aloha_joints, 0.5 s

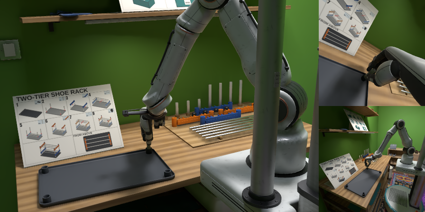R joints -31 26 126 -117 40 133, 604 184 72, 21 -6 -98, 94 -25 22, 6, tips 21 52 176, 33 79 178, 8 80 178, -15 61 80, -31 59 72. Torso joints 544. Base. Camera -597 639 602, 88 -37 -29, -40 -91 -4
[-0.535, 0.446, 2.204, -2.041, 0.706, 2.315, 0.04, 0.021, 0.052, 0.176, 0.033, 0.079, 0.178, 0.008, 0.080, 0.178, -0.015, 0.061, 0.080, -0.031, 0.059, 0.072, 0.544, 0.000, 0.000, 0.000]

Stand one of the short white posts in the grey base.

[-0.536, 0.451, 2.203, -2.050, 0.709, 2.326, 0.06, 0.021, 0.052, 0.176, 0.034, 0.081, 0.178, 0.008, 0.081, 0.178, -0.015, 0.061, 0.079, -0.030, 0.059, 0.073, 0.544, 0.000, 0.000, 0.000]
